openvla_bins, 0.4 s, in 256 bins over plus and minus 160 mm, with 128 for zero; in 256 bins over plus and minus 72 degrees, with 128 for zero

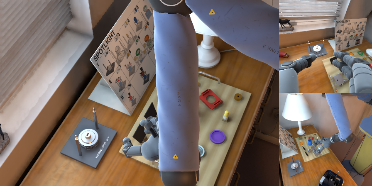R -3 125 1367, -46 -15 88, 78 -55 31, 52, tips 0 -41 176, 15 34 177, -15 34 177. Base. Camera 2222, -1 -58 -81

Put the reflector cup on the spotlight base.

142 124 171 128 129 122 96 128 125 129 128 133 129 128 133 129 128 128 128
